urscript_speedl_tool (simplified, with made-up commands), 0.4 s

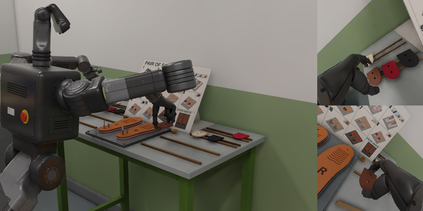R 15 503 1570, 1 100 0, 71 -1 70, 61, tips 15 10 124, 23 85 125, 6 85 125, -10 43 56, -22 42 50. L -314 513 2091, 0 100 -1, -63 -1 -78, 76, tips 15 -1 124, 24 -92 126, 6 -92 125, -10 -40 66, -21 -39 59. Base. Camera 582, 0 26 97, 100 1 0

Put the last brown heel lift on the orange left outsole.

right: speedl(in_tool([0.187, -0.139, -0.016, -0.01, 0.00, -0.04]), a=5)
right: rq_move(134)
right: set_thumb([0.000, 0.000, 0.000])
right: set_index([0.000, 0.000, 0.000])
right: set_middle([0.000, 0.000, 0.000])
right: set_ring([0.000, 0.000, 0.000])
right: set_little([0.000, 0.000, 0.000])
left: speedl(in_tool([-0.033, -0.014, 0.037, 0.00, 0.00, -0.12]), a=5)
left: rq_move(53)
left: set_thumb([0.000, 0.000, 0.000])
left: set_index([0.000, 0.000, 0.000])
left: set_middle([0.000, 0.000, 0.000])
left: set_ring([0.000, 0.000, 0.000])
left: set_little([0.000, 0.000, 0.000])
set_base([0.000, 0.000, 0.000])
